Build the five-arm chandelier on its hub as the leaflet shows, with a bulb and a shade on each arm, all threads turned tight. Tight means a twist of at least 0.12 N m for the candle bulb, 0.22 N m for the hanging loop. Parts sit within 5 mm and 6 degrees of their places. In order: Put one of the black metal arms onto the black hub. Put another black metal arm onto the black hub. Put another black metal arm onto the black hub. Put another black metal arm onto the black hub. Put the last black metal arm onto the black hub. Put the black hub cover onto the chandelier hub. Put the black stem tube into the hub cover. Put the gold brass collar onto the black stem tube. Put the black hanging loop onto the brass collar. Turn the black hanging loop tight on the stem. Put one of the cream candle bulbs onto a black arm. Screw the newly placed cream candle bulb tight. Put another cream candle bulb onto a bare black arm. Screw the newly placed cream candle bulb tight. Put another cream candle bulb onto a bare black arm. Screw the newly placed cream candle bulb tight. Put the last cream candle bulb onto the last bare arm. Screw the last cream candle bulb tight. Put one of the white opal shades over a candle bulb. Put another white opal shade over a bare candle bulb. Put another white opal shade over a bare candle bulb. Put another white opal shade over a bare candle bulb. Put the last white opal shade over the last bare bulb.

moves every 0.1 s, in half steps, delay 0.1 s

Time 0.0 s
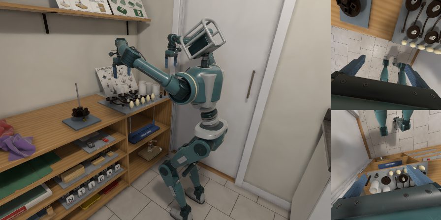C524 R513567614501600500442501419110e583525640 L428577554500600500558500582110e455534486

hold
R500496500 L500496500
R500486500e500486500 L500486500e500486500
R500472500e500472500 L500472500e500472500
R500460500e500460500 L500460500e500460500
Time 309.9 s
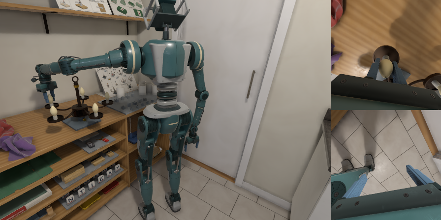C524 R565738574500600500589500547110e573608572 L309618531500600500537500593035e371549492

hold
hold
hold
L499490502
L500478500
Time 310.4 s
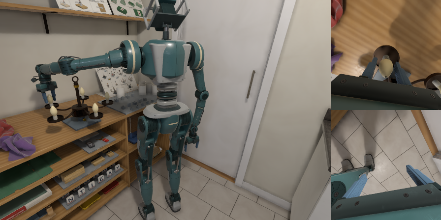C524 R565738574500600500589500547110e573608572 L309618531500600500538500593048e371549492

L500456500
L500438500
L499426502
L500430500500500500540
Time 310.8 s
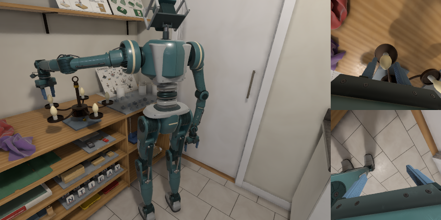C524 R565738574500600500589500547110e573608572 L309608531500600500537500593048e371545490

L500448500
L498468499
L499486502
hold
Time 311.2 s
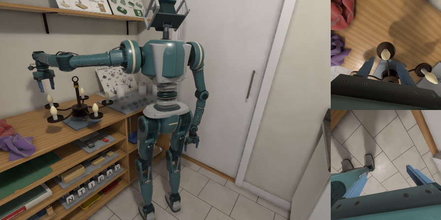C524 R565738574500600500589500547110e573608572 L309598531500600500537500593073e371543489

L500500500
hold
L500500500
hold
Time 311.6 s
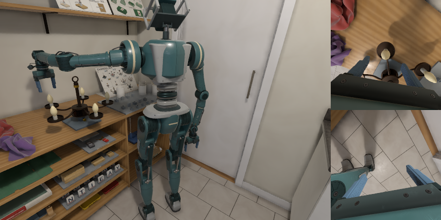C524 R565738574500600500589500547110e573608572 L309598531500600500537500593088e371543489

hold
B501499497
B504496489
B508492477
B512487464
B516482452
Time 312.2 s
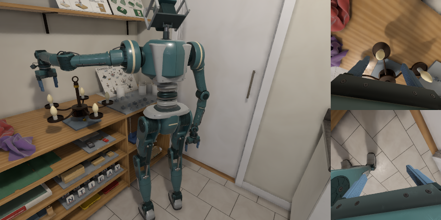C524 R569738574500600500591500543110e577608572 L310598543500600500541500591088e370543502

B520478442
B522475434
B524473428
B525472423
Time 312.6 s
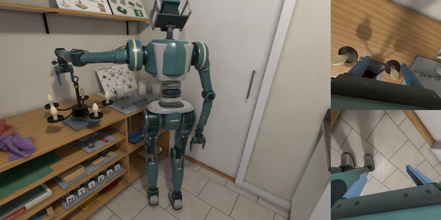C524 R582738574500600500597500526110e591608570 L323598589500600500557500582088e375543540

B525471422
B525471422
B525471424
B524473429
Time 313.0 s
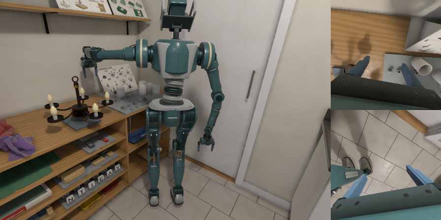C524 R599738569500600500600500503110e607608563 L350598643500600500574500567088e390543583

B522475434
B519479441
B516483451
B512487463
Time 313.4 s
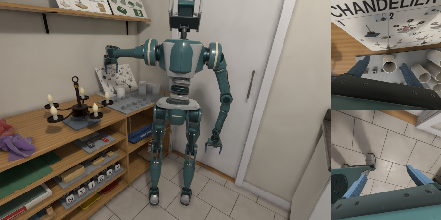C524 R612738563499600500599501484110e618608556 L382598682500600500585500552088e407543614

B508491476
B504495488
hold
hold
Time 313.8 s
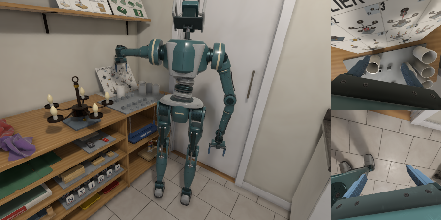C524 R617738560499600500598501478110e621608553 L394598693500600500589500546088e413543621

hold
hold
L516504503500502500500
L535510506
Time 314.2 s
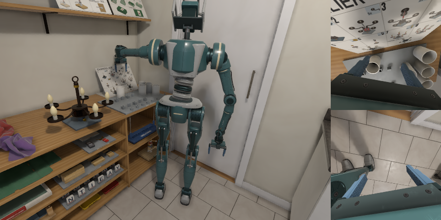C524 R616738560500600500598500478110e621608553 L393598693500600500588500547088e413543621

L565520512500506500500
L593528519500510500500
L614534522500510500500
L624538525500510500500
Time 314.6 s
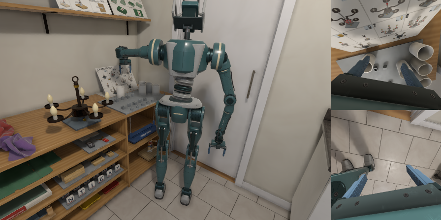C524 R616738560500600500598500478110e621608553 L409603696500600500591500542088e414546622

L628540525498512499500
L626538524498512499500
L626538524500512500500
L626540524500512500500
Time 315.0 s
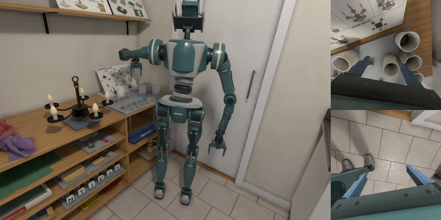C524 R616738560500600500598500478110e621608553 L436611702500600499594500534088e421551630

L617542524500512500500
L601544520500512500500
L569538514501508498500
L535528506501504498500
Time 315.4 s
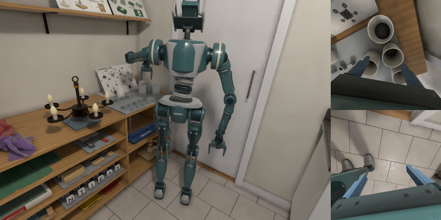C524 R616738560500600500598500478110e621608553 L459620706500600499597501526088e431557639

L513518502
L504508500
hold
L500500500
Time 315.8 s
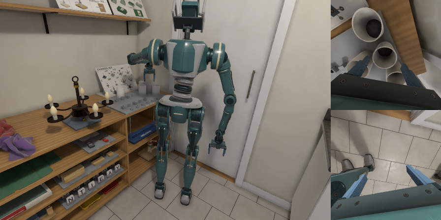C524 R616738560500600500598500478110e621608553 L462623707500600500597500525088e432558639

hold
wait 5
L496510500
L493524501502502501500
L493542501
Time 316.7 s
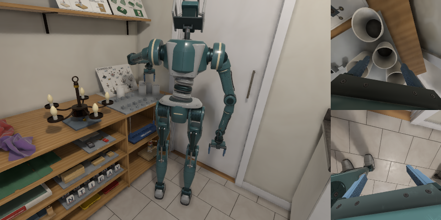C524 R616738560500600500598500478110e621608553 L461625707500600500597500525088e432559639

L495552502
L497546501
L499530502
L500516500
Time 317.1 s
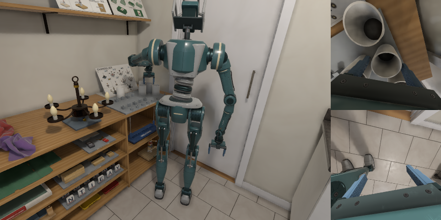C524 R616738560500600500598500478110e621608553 L460634707500600500597500524088e434562639

hold
hold
L500500500500500500479
L500500500
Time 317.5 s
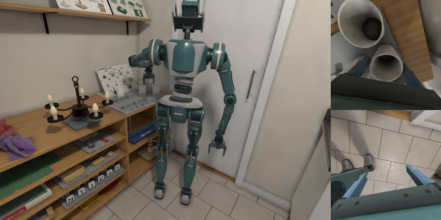C524 R616738560500600500598500478110e621608553 L460635707500600500597500524088e434563639

hold
hold
hold
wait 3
L500486500
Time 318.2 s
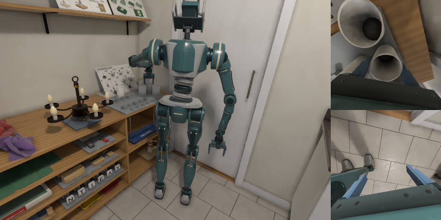C524 R616738560500600500598500478110e621608553 L460635707500600500597500524075e434563639

L500468500
L500438500
L500412500
L499388502
